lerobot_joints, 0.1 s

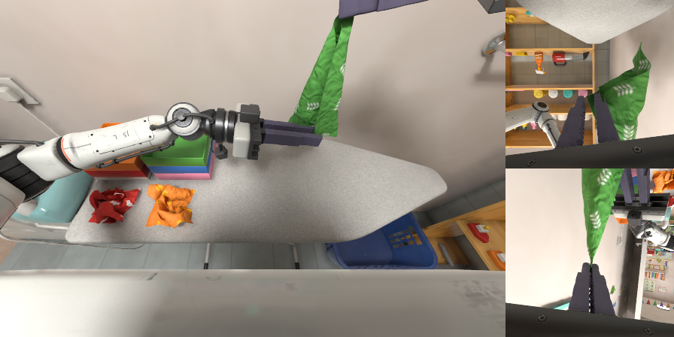R joints 103 76 -72 121 -56 44 -14, 449 -129 1285, 47 83 -31, -87 50 0, 3. L joints 67 36 -78 110 -53 22 -48, 405 -128 1087, 0 -99 -14, 99 2 -14, 16. Torso joints 384. Base. Head 0 55. Camera 142 0 1342, 57 0 -82, 0 -100 0
{"right_j1.pos": 103.3, "right_j2.pos": 76.1, "right_j3.pos": -71.8, "right_j4.pos": 121.3, "right_j5.pos": -55.7, "right_j6.pos": 43.6, "right_j7.pos": -13.5, "right_grip.pos": 2, "left_j1.pos": 66.6, "left_j2.pos": 35.8, "left_j3.pos": -78.0, "left_j4.pos": 110.3, "left_j5.pos": -53.1, "left_j6.pos": 21.9, "left_j7.pos": -48.0, "left_grip.pos": 13, "t1.pos": 383.8, "forward.pos": 0.0, "left.pos": 0.0, "turn_left.pos": 0.0, "pan.pos": 0.0, "tilt.pos": 54.9}

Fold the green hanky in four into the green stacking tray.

{"right_j1.pos": 103.3, "right_j2.pos": 76.1, "right_j3.pos": -71.8, "right_j4.pos": 121.3, "right_j5.pos": -55.7, "right_j6.pos": 43.6, "right_j7.pos": -13.5, "right_grip.pos": 5, "left_j1.pos": 66.7, "left_j2.pos": 35.7, "left_j3.pos": -78.4, "left_j4.pos": 110.5, "left_j5.pos": -53.4, "left_j6.pos": 21.5, "left_j7.pos": -47.7, "left_grip.pos": 13, "t1.pos": 383.8, "forward.pos": 0.2, "left.pos": 0.0, "turn_left.pos": 0.0, "pan.pos": 0.0, "tilt.pos": 54.9}
